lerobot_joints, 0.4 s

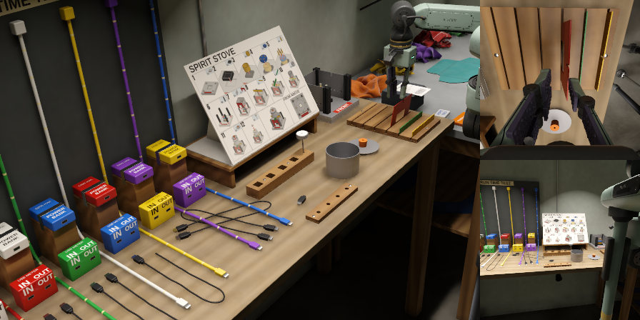R joints 81 111 -70 119 -62 96 -57, 591 -99 986, 0 0 -100, -98 -18 0, 24. Torso joints 618. Base. Camera -417 1284 1703, 70 -52 -49, -63 -78 -8
{"j1.pos": 80.8, "j2.pos": 110.9, "j3.pos": -69.8, "j4.pos": 119.1, "j5.pos": -61.8, "j6.pos": 96.2, "j7.pos": -56.7, "grip.pos": 20, "t1.pos": 618.1, "forward.pos": 0.0, "left.pos": 0.0, "turn_left.pos": 0.0}

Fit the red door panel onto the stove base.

{"j1.pos": 81.6, "j2.pos": 108.9, "j3.pos": -72.3, "j4.pos": 122.6, "j5.pos": -64.6, "j6.pos": 93.8, "j7.pos": -55.5, "grip.pos": 20, "t1.pos": 618.1, "forward.pos": 0.1, "left.pos": 0.0, "turn_left.pos": 0.0}
